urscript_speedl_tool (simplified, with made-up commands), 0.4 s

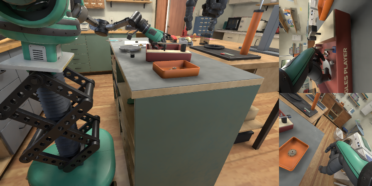R 172 12 433, -1 100 1, 97 1 22, 35, tips 15 12 124, 15 81 126, 6 43 74, -10 40 66, -21 39 60. L 128 159 862, 44 77 46, -71 -1 70, 15, tips 17 -26 106, 17 -68 108, 6 -44 74, -10 -40 66, -22 -40 59. Base. Camera 1057, 1 47 88, 100 -1 0

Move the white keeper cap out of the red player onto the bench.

right: speedl(in_tool([0.000, 0.000, 0.000, 0.00, 0.00, 0.00]), a=5)
right: rq_move(162)
right: set_thumb([0.000, 0.000, 0.000])
right: set_index([0.000, 0.000, 0.000])
right: set_middle([0.000, 0.000, 0.000])
right: set_ring([0.000, 0.000, 0.000])
right: set_little([0.000, 0.000, 0.000])
left: speedl(in_tool([0.010, -0.003, 0.011, 0.00, 0.00, 0.00]), a=5)
left: rq_move(222)
left: set_thumb([0.000, -0.005, -0.002])
left: set_index([-0.002, 0.004, -0.002])
left: set_middle([0.000, 0.000, 0.000])
left: set_ring([0.000, 0.000, 0.000])
left: set_little([0.000, 0.000, 0.000])
set_base([0.000, 0.000, 0.000])
